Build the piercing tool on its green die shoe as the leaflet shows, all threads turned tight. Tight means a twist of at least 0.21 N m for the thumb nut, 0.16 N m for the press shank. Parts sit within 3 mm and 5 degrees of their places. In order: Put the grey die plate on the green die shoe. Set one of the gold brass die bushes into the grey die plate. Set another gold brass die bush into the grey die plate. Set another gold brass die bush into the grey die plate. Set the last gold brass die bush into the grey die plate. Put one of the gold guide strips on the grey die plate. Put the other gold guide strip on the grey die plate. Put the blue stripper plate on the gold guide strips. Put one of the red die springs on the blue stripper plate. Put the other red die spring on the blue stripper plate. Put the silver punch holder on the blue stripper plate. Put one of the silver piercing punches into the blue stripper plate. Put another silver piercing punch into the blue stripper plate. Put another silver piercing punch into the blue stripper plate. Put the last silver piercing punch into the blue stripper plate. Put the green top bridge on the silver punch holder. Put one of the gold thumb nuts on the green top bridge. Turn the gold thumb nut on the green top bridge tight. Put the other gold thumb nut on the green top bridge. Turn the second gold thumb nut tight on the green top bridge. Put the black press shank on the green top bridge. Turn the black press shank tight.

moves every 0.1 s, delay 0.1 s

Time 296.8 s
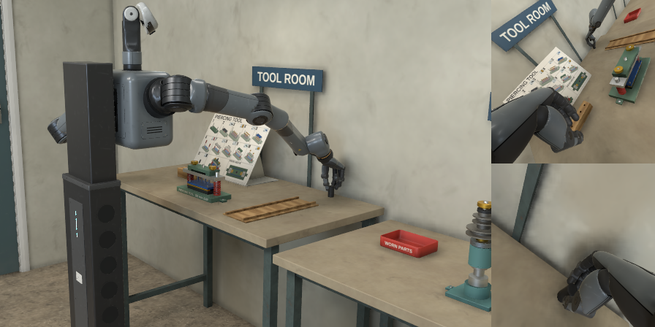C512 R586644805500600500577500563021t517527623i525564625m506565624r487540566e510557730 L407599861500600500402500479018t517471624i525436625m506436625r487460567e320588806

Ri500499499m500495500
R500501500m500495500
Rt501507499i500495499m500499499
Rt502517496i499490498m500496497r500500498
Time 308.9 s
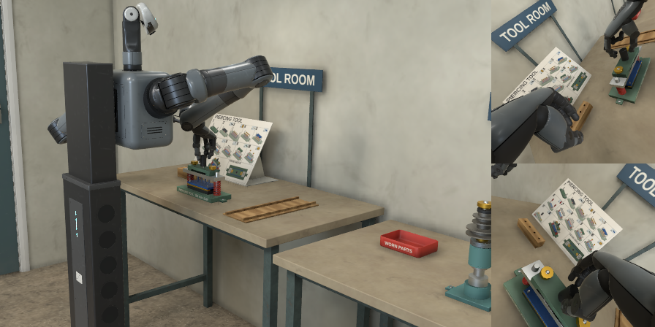C512 R458614806500600499545500589035t517521624i526573625m506572625r487541567e510526730 L407599861500600500402500479018t517471624i525436625m506436625r487460567e320589807

R499499499500442500500e500474481
R499500499500443501500
R499499501501445501500
R499498503501447501500e450449542
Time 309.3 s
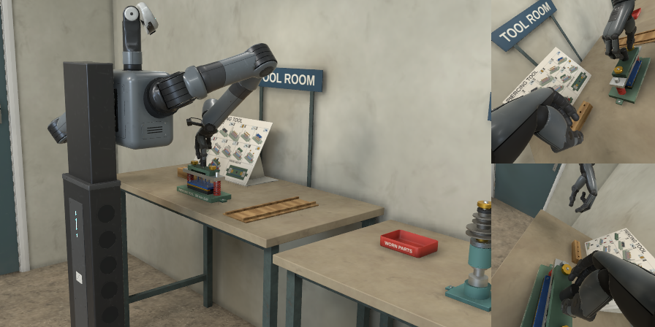C512 R457614805501600499460501592035t517521624i526573625m506572625r487541567e510514723 L407599860500600500402500479018t517471624i525436625m506436625r487460567e320588806

R500497502500447500500
R501499499499445499500
R502500499499443500500e481515533
R502500499499442500500i500495500m500495500e501535525
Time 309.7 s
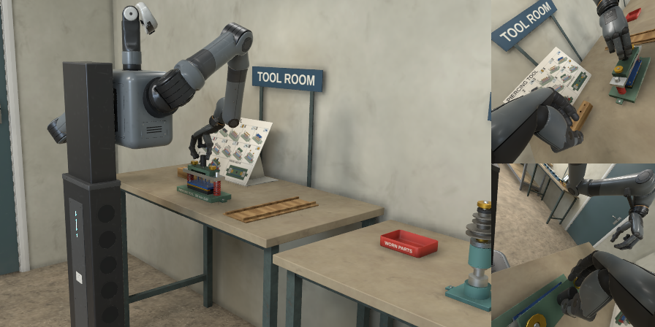C512 R457614805501600501406500534036t517521624i526573625m506572625r487541567e490500741 L406599861500600500402500479018t517471624i525436625m506436625r487460567e320588806

R503501499499442499500e507543521
R503501500499451499500i499495500m500495500e500536520
R501501501499469499500i499494500m500495500
R499500501499484499500m500495500
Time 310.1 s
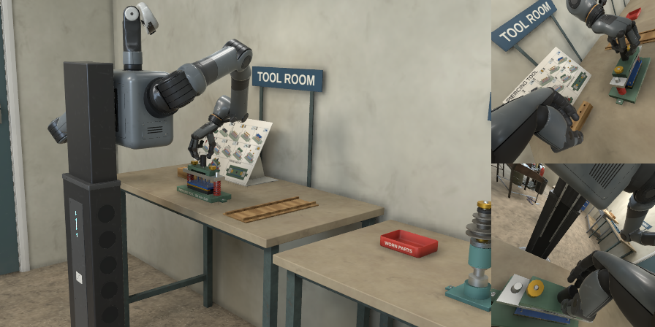C512 R458614805500600501411500454031t517521624i525568625m506568625r487541567e491515750 L407599861500600500402500479018t517471624i525436625m506436625r487460567e320588806

Ri499494500m500495500
R500500500500499500500i499494500m500494500
Ri499494500m500495500
Rm500494500
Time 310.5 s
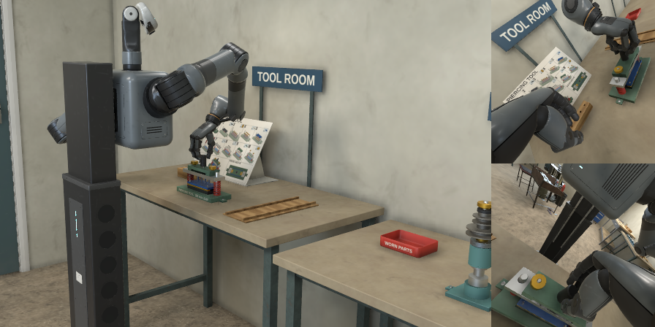C512 R457614805500600500419500441024t517521624i525561625m506562625r487541567e488516752 L407599861500600500402500479018t517471624i525436625m506436625r487460567e320588806

Rt500504500i500497499m500499499
Rt500508499i500496498m500498498r500500499
Rt501512498i500494498m500496497r500500497
R501500500500503500500t501513497i499493497m500494497
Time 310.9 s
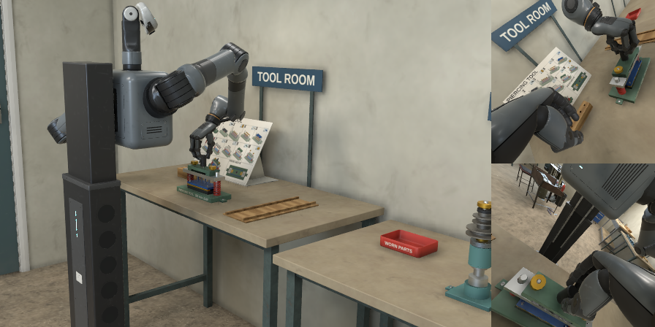C512 R457614805500600500419500441020t517523624i525559625m506559625r487541566e488516752 L407599861500600500402500479018t517471624i525436625m506436625r487460567e320588806

R501500500500514500500t501511497i499492497r500500497
R501501500500527500500t501512497i499490497m500492497r500500497
R501501499501539500500
R501500499501548501500t502512498m500493498r500500497
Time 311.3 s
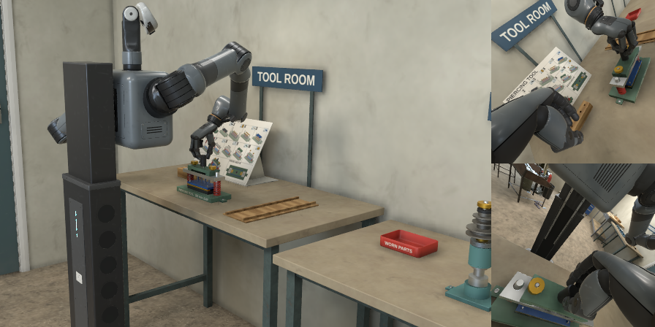C512 R457614805500600500409500460017t516525623i525559625m506559624r487541563e492515749 L407599861500600500402500479018t517471624i525436625m506436625r487460567e320588806

R501501500500552501500
R501501500500552501500r500500497e516485468
R501501500501552500500
R501501500500552500500
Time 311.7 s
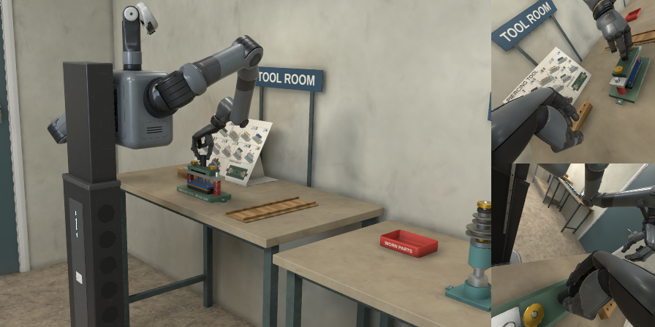C512 R457614805500600500405500532017t515525623i525558625m506559625r487541560e500509736 L407599861500600500402500479018t517471624i525436625m506436625r487460567e320588806

R501501499500553501500t504512497r500501498
R501501499500553501500
R500501499500552500500
R500501500500552500500r500502499e500505507
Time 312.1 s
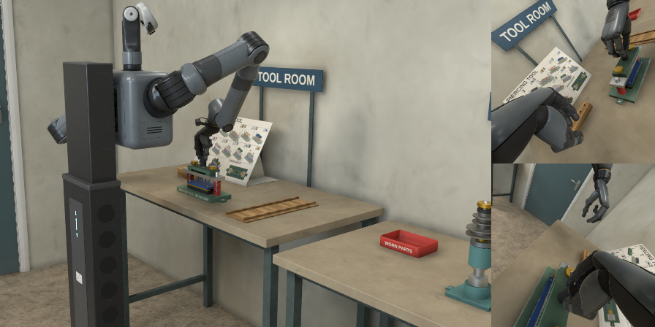C512 R457614806500600500456500590017t516525623i525559625m506559625r487541557e505508727 L407599861500600500402500479018t517471624i525436625m506436625r487460567e320589806

R500500499500552500500
R500500499500552500500e485502527
R500500499500552500500
R499500499500552500500e477505535
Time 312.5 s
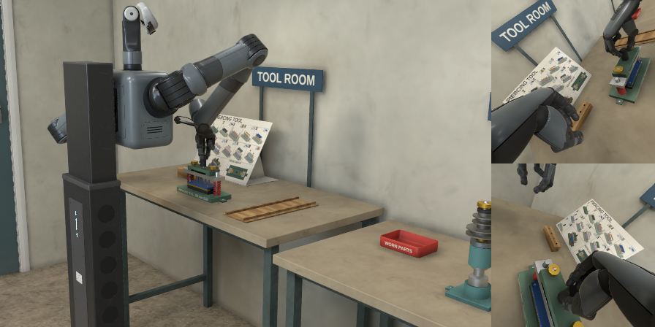C512 R458614806499600500533500594017t516525623i525559625m506558625r486543556e502509733 L407599861500600500402500479018t517471624i525436625m506436625r487460567e320588806

R499500499500552500500
R499500499500552500500e477512532
R499500498500553500500
R498500498499548500500t502508498i499494498m500496498
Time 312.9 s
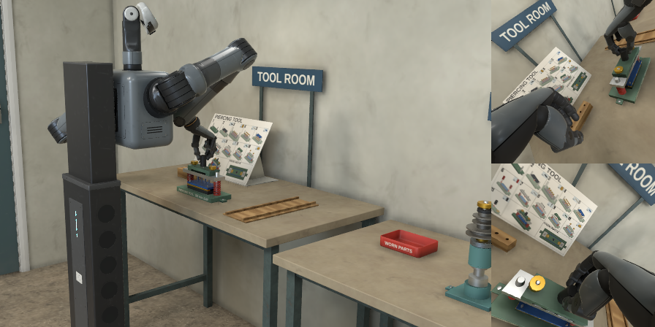C512 R459614806499600501590500544017t516525623i525558625m506558625r486543556e494513746 L407599861500600500402500479018t517471624i525436625m506436625r487460567e320588807

R498500499499533500500t500502500i500499500m500499500e486511516
R498500499499518500500t500499500i500501500m500501500
R497500499500508500500t500498500i500501500m500501500
R498500499500502500500t500498500i500502500m500502500
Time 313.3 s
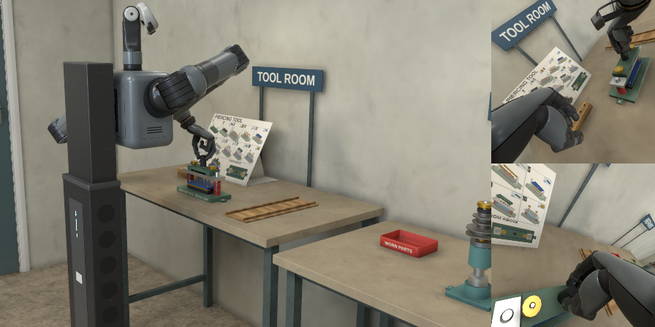C512 R459614806500600500600500493019t516524623i525560625m506559625r486543556e488518753 L407599861500600500402500479018t517471624i525436625m506436625r487460567e320588806

Rt500497500i500502500m500502500
Rt500494500i501509499m500509499r500499503
R499500500t501494500i501514498m500512499r500498506
Rt501497500i501511499m500510499r500497506
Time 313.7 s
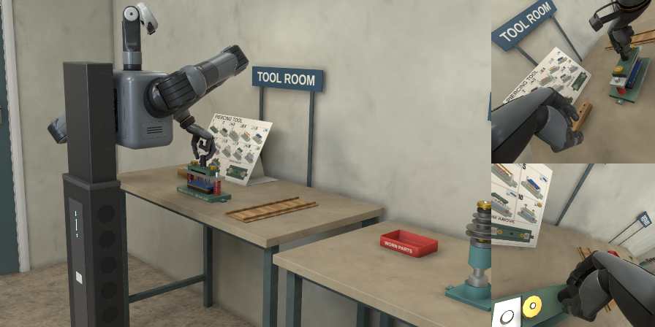C512 R458614805500600500600500492026t516521623i525564625m506563625r486543557e488518753 L407599861500600500402500479018t517471624i525436625m506436625r487460567e320588806

Rt501501500i500505500m500505500r500498507
R500500500500499500500t500503500i500500501m500501500
R500500500500488500500i500498500r500500504
R501500500500474500500
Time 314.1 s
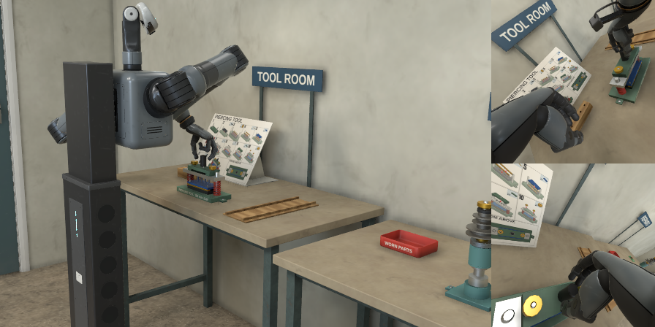C512 R458614806500600500600500492038t517519623i526574625m506573624r487540565e488518753 L407599861500600500402500479018t517471624i525436625m506436625r487460567e320588806

R501500500500459500500i500499500
R500500501500448500500e517482475
R499500500501443500500
R498500500501443500500e524488465
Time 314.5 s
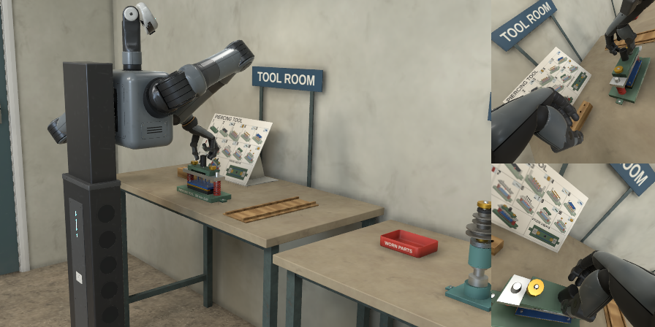C512 R458614806500600500588500548036t517520623i526573625m506573624r487540567e493513746 L407599861500600500402500479018t517471624i525436625m506436625r487460567e320589806

R498500499500443500500
R498500499500442500500e522496464
R499500498500442500500
R500500498500442500500
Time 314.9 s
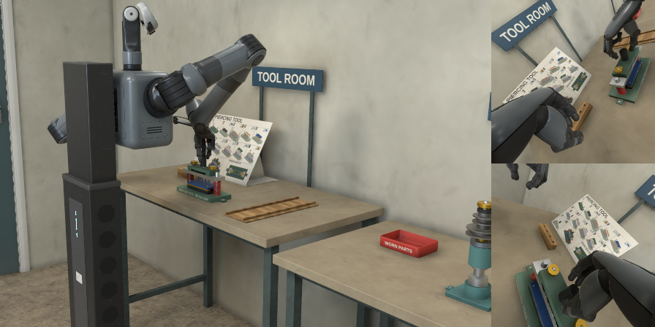C512 R457614806500600500521500598036t517520623i526572625m506573624r487540567e503509731 L407599861500600500402500479018t517471624i525436625m506436625r487460567e320588806

R500500499500442500500
R501500500500442500500
R501500500500442500500e490500518
R501499500500442500500
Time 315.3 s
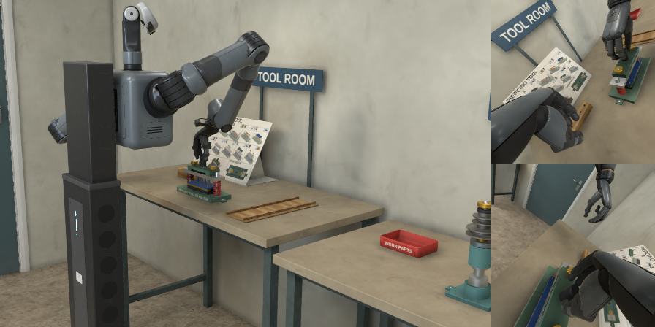C512 R457615805501600500438500578036t517520623i526572625m506573624r487540567e504507728 L407599860500600500402500479018t517471624i525436625m506436625r487460567e320588806

R502500499499443500500
R502500500499443500500t500501500i500497500m500498500
R501500500499442500500t500504500i500495500m500496500
R500499501499444499500i500495500m500496500
